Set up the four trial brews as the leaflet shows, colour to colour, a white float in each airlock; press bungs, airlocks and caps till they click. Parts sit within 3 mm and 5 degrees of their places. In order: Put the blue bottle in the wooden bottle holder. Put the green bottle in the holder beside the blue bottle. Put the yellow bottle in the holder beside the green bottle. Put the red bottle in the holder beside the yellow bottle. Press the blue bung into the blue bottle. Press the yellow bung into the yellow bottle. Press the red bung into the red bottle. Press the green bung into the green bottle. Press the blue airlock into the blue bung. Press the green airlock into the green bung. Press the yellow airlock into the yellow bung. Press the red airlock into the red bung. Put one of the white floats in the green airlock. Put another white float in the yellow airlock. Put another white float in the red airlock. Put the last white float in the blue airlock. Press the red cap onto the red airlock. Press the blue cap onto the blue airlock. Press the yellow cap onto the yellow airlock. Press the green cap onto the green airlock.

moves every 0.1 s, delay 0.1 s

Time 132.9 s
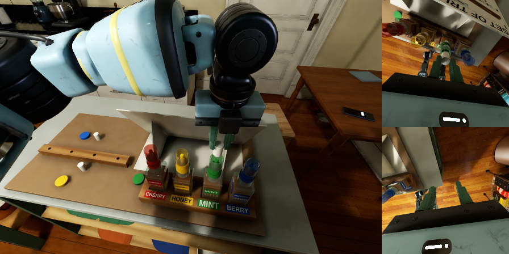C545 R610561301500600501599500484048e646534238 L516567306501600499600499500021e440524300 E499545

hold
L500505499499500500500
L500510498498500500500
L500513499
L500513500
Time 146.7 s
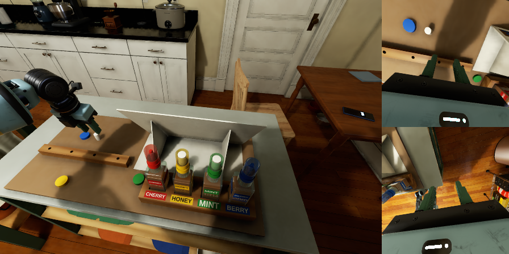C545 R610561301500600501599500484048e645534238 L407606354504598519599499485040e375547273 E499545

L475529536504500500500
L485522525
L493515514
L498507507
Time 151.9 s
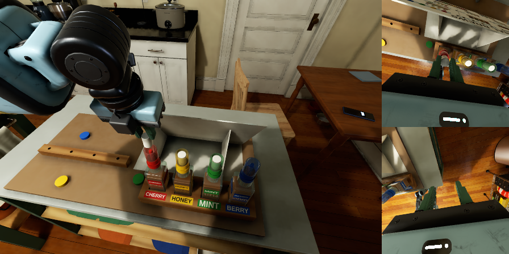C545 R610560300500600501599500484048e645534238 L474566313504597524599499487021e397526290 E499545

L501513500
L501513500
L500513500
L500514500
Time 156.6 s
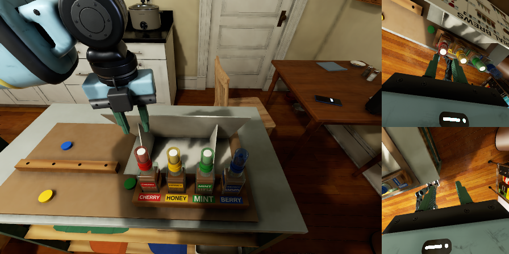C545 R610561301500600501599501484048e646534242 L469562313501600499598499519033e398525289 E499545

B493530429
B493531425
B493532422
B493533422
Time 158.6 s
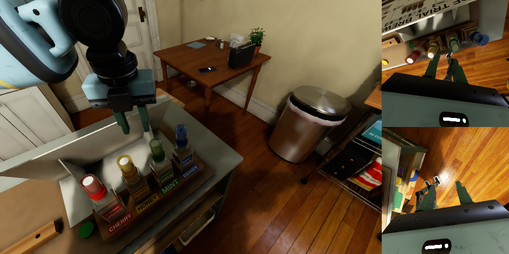C545 R610561301500600501599500484048e645534238 L469562313501600499598499519033e399525291 E499545

L493489504500501500507e496485494
L480490514502504500500e487490490
L466497523504508500500
L455505531505510500500
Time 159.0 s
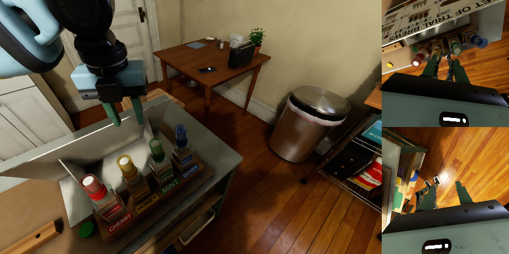C545 R610561301500600501599501484048e645534238 L463558317501600501599499514040e396521288 E499545

L450511535505511500500
L451517539506512500500
L454520541506512500500
L459525543506512500500e487513491
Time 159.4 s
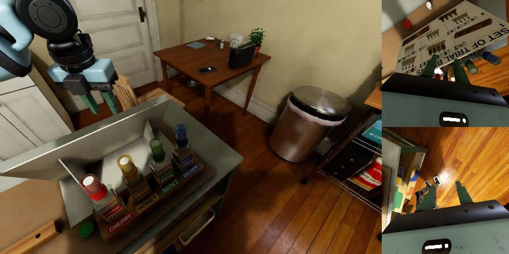C545 R610560301500600501599501484048e646534238 L442564332503600509600498497040e385527282 E499545

L464529545506512500500
L469533547507512499500
L475537547507512499500
L480543543506512499500
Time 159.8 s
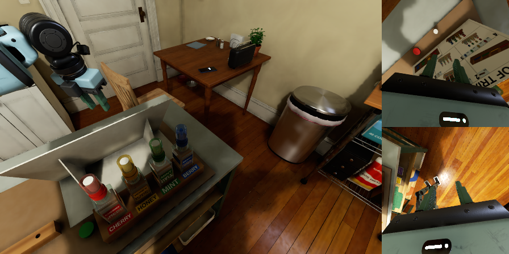C545 R610560301500600501599500484048e646534238 L426577352506598517598498479040e381534280 E499545

L485550537506511499500
L489556529505508499500e509523508
L492559522503504499500e510523507
L496557514e510524506
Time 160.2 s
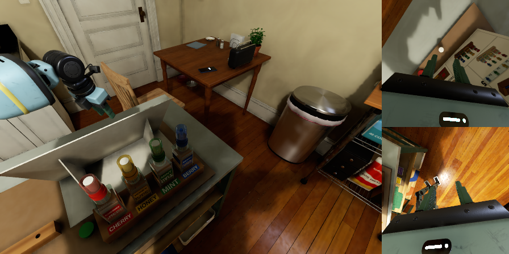C545 R610560301500600501599500484048e646534238 L419599366510597522594498466040e385544283 E499545

L499552507e509524504
L501537503e507517502
L501523501
L501511500
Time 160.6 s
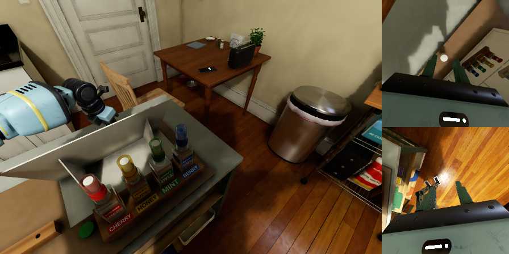C545 R610560301500600501599500484048e646535238 L418619369510597523594498465040e389553285 E499545

hold
hold
hold
hold
L500507501
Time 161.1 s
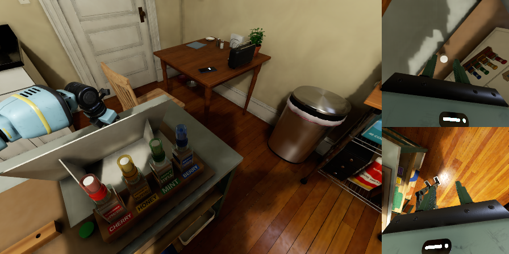C545 R610561301500600501599500484048e645534238 L418621369510597523594499466040e389554285 E499545

L499514502
L499517501
L499515500500500500476
L500510500
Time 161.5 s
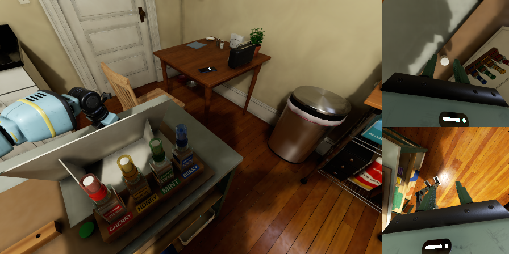C545 R610561301500600501599500484048e645534238 L418626369510597523594498466040e390557285 E499545

L500505500
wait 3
L500501500500500500493
L500501500500500500504
hold
hold
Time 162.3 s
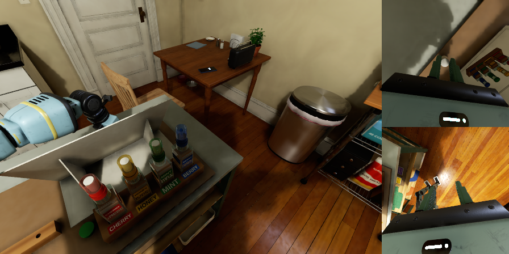C545 R610561301500600501599500484048e645535238 L418628369510597523594498466021e391558285 E499545

L500494500
L500485500
L501469500
L502456499e493478500
L505446499e494473500
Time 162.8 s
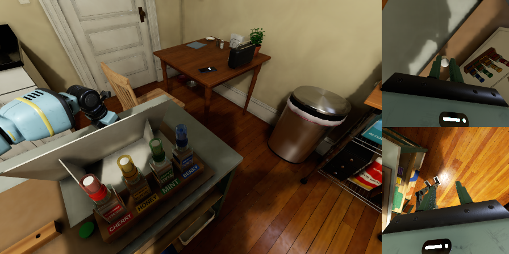C545 R610561301500600501599500484048e646534238 L418621369510597523594498466021e389555285 E499545

L509441498e497473501
L514440497499498500500e500473502
L520442495499495501500
L528446494500490501500
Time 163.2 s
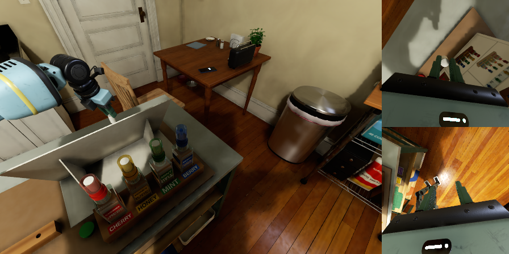C545 R610561301500600501599500484048e646534238 L422596369510597524594498467021e388543285 E499545

L533448494500486500500
L540456492500483500500
L546462491500482500500e525476513
L550468488500482500500e528478513
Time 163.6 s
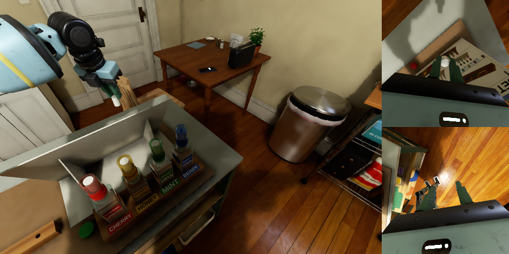C545 R610560301500600501599500484048e646534238 L436574366505597525599499486021e393533289 E499545

L552471484500481500500e531479512
L552475480500481500500
L551478475500481500500
L549483469500482500500
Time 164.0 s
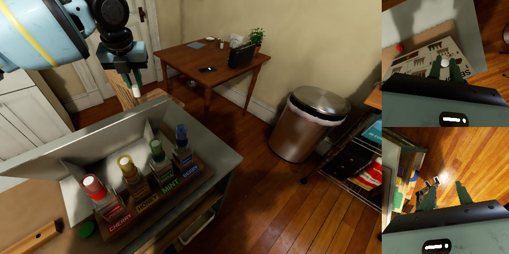C545 R610561301500600501599500484048e645534238 L459561359498597525599499514021e407524294 E499545

L547486465500482500500e528486505
L545494460500481500500e529485504
L542502458500481500500e527482501
L533515466500486500500e520491501
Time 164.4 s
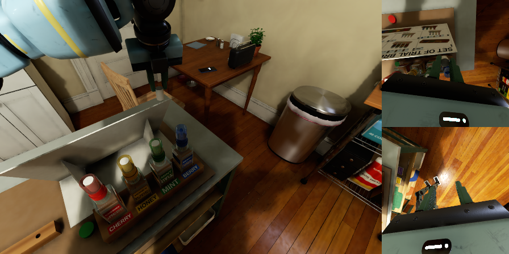C545 R610561301500600501599500484048e645534238 L480555344490597523591500540021e420518297 E499545

L523526476500492499500e514504504
L512527487499496499500e506510504
L504519496
L501508500
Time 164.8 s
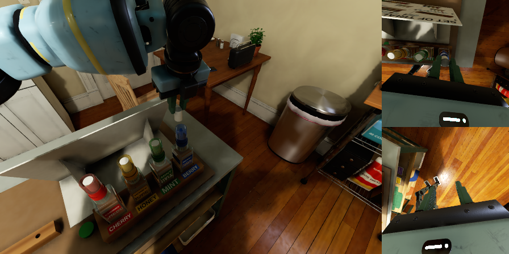C545 R610561301500600500599500484048e645534238 L491564333487597521585500553021e426517298 E499545

L500505500
L500500500
hold
L500501500
L501505500
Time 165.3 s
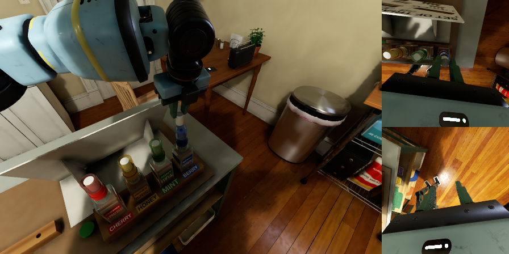C545 R610561301500600501599500484048e645535238 L491566333487597521584500554021e426519298 E499545

L502510499500500499500
L502513499
L500513500
L500513500
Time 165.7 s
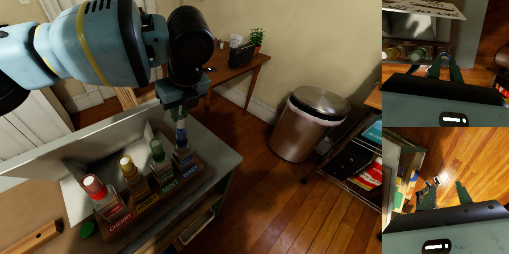C545 R610561301500600501599500484048e645535238 L492570333488597521584499554021e426521299 E499545

L500514500
L500514500
L500511500
L500506500
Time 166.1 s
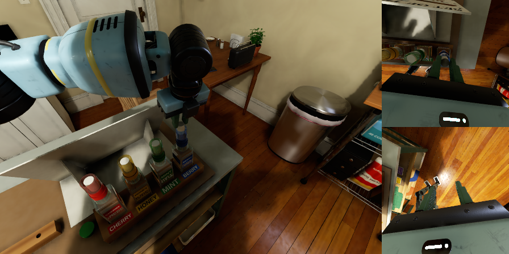C545 R610561301500600501599500484048e645535238 L492576333488597521584499554021e425524300 E499545

hold
hold
hold
L500500500500500500512
hold
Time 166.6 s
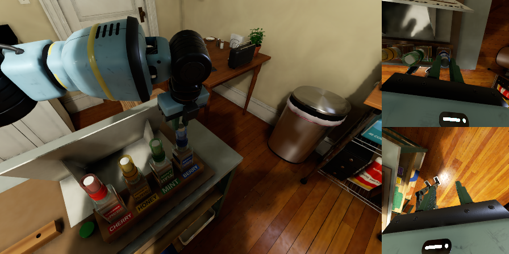C545 R610561301500600501599500484048e645535238 L492578333488597521584499554021e425525300 E499545

hold
hold
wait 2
L500494500
L500484500500500500526
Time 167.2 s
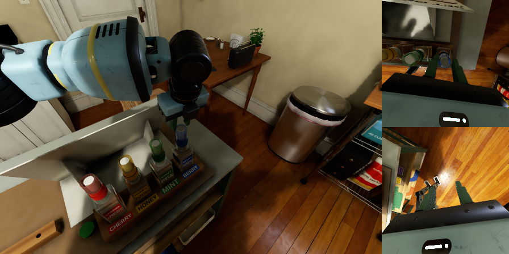C545 R610561301500600501599500484048e645535238 L492577333488597521584499554033e425525300 E499545

L498469501
L494458503e497477494
L483457509499499499500e490476492
L472464514497499498500e481486492
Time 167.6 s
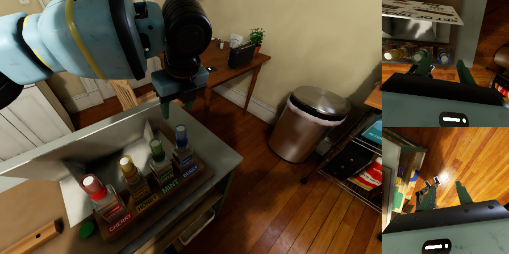C545 R610561301500600501599500484048e645534238 L490563334488597521585499553059e425519298 E499545

L460483520495499497500e474499494
L451505523493498497500
L447520520494498497500
L448527514495499497500
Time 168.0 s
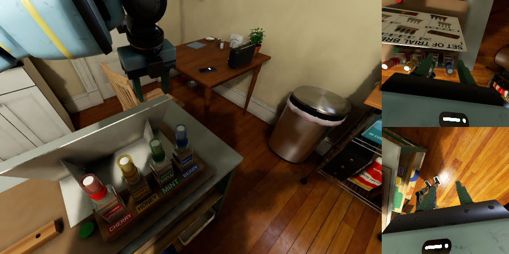C545 R610561301500600501599501484048e646534238 L471558342493599513583499556059e414517295 E499545

L448531508495499496500
L449534504494498495500e463520486
L450535502493498495500
L451536500492498495500
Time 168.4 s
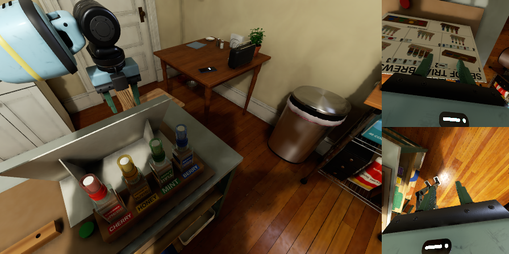C545 R610561301500600501599501484048e646535238 L449573345499600504582498558059e398527291 E499545

L451537499493498495500
L451537498494498496500
L451538496494498496500
L451538496493498496500e482516485
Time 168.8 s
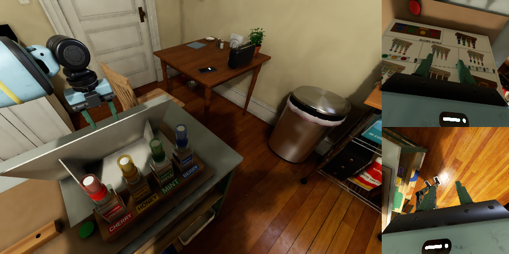C545 R610561301500600501599501484048e646535238 L427589344506600494580499560059e385537283 E499545

L452538497493498496500e486514486
L453538497494498496500e490516490
L454540496493498495500e495517493
L456542496493498495500
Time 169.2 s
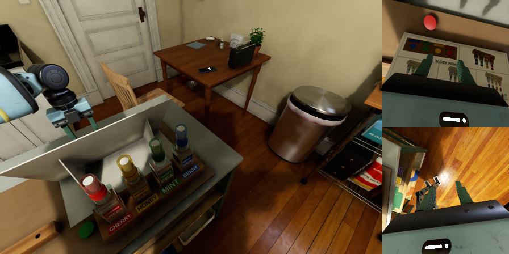C545 R610560300500600501599501484048e645534238 L406605342513598485578499563059e379544278 E499545

L463540497495499496500
L472538498
L483530499
L493519500
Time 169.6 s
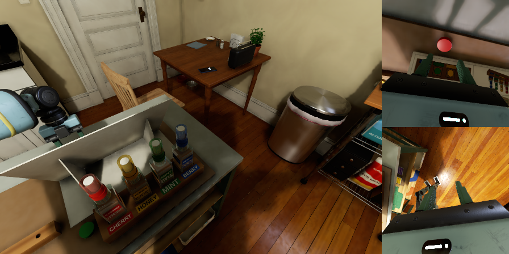C545 R610561301500600501599500484048e646534238 L391623341519596479577499564059e380552278 E499545

L498509501
hold
hold
hold
hold
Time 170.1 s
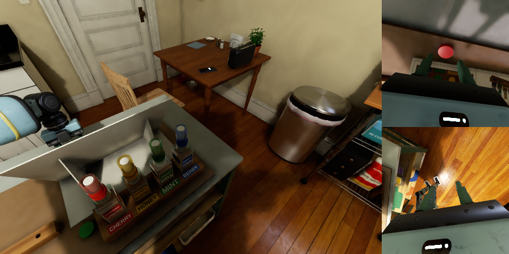C545 R610561301500600501599500484048e645534238 L390626341518596479577499564059e381555278 E499545

L500507498
L500515497
L500518498
L500517500500500500467
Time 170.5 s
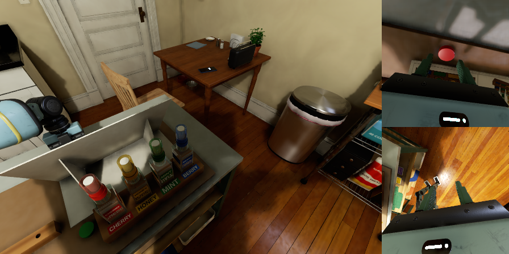C545 R610561301500600501599500484048e645534238 L390630340518596479577500564059e381556278 E499545

L500511500
hold
hold
hold
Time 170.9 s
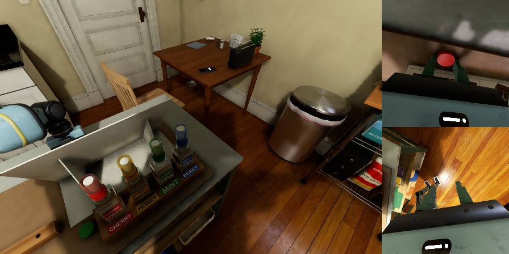C545 R610561301500600501599500484048e645534238 L390634340518596479577500564040e383559279 E499545

L500501500
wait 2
L500494500
L500485500
L499469499e491482496
L500456498e488477494
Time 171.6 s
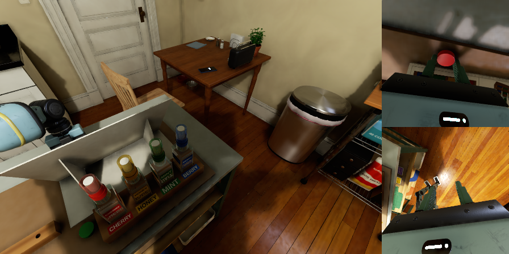C545 R610561301500600501599500484048e646534238 L390631340518596479577500564040e382557278 E499545

L502446497e487475492
L503442495e488476492
L504438493e489475491
L506439489499499500500e490476489
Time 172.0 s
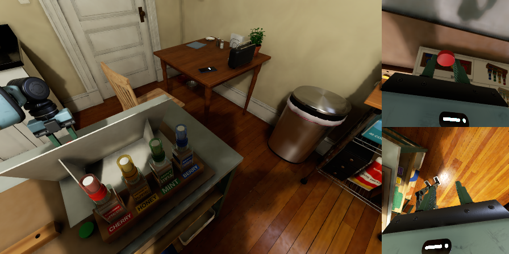C545 R610560300500600501599500484048e645534238 L391609339518596480577499564040e376546274 E499545

L509441485e491478489
L512444480e490480486
L517449473
L522455467
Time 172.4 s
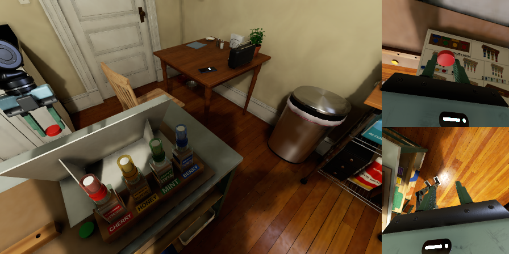C545 R610561301500600501599501484048e645534238 L395583333518596480577499564040e371537269 E499545

L527462461
L531470456
L536477455500499499500
L540481457e494491487
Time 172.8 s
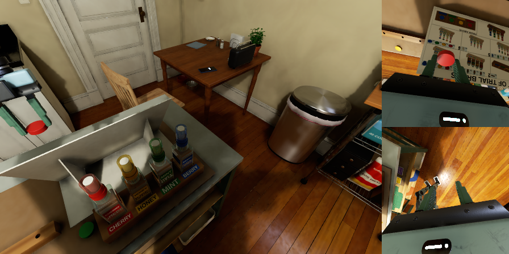C545 R610560300500600501599501484048e645534238 L406566316518596480577500564040e366532260 E499545

L545486460
L549491464
L552500468
L552508472499499499500
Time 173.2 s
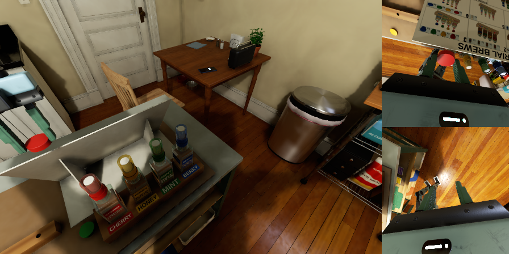C545 R610561301500600501599500484048e645535238 L425560299518596480576499565040e365530258 E499545

L543521478
L530530485
L517528492
L506520498
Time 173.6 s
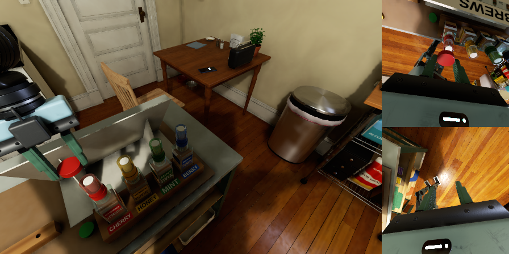C545 R610561301500600501599500484048e645534238 L443567289518596479576500565040e368530264 E499545

L502510500
hold
hold
hold
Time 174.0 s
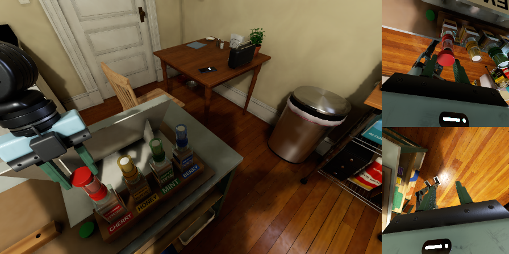C545 R610561301500600501599500484048e645534238 L445573289519596479576499565040e368533264 E499545

hold
L499506502e499500499
L498512503499500500500e499501499
L499514502
L500514501
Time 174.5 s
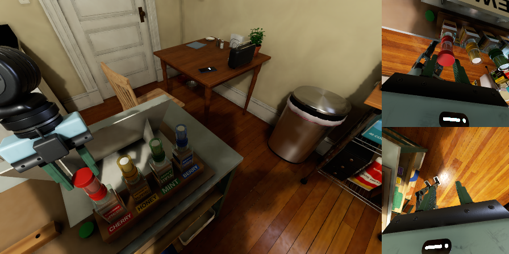C545 R610560300500600501599500484048e645534238 L444575289519596479576500565040e368533264 E499545

L500514500
L500513500
L499512500
L499512500
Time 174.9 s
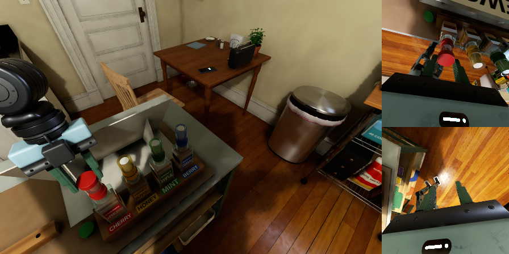C545 R610560301500600501599501484048e645535238 L444579290519596479576500566040e368534264 E499545

hold
hold
L499506500
L500501500500500500512
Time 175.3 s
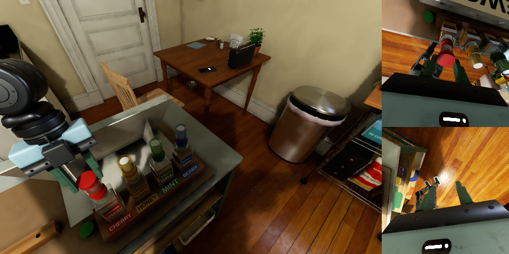C545 R610561301500600501599501484048e645535238 L444579290519596479576499566040e368534264 E499545

L500500500
L500499500
L500497500
L500495500
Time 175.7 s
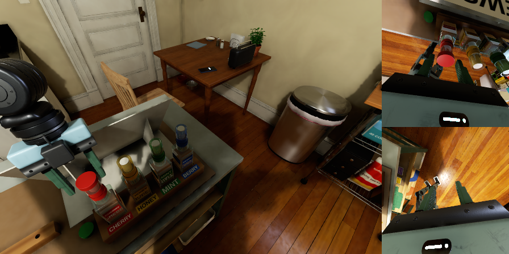C545 R610560300500600501599500484048e646534238 L444578289519596479576499566052e368534264 E499545

L500491500
L500486500
L501482501500502501500
L502480503501505502500
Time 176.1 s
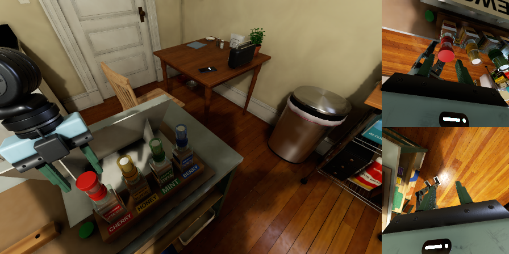C545 R610560300500600501599500484048e646534238 L445574289519596479576499565052e368533264 E499545

L503482505505511503500
L504485507508517505500
L505489508508517505500
L505490508508516504500
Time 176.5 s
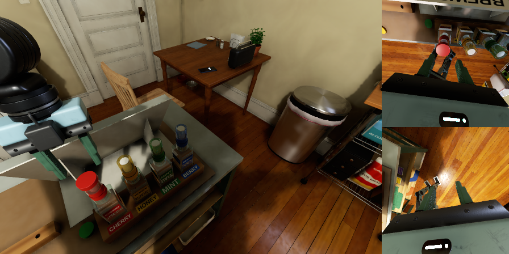C545 R610560300500600501599500484048e645534238 L446566292510598484587499550052e372529269 E499545

L505491508509517504500e509488508
L505491508509518503500
L504493507507515502500
L503495505505511502500
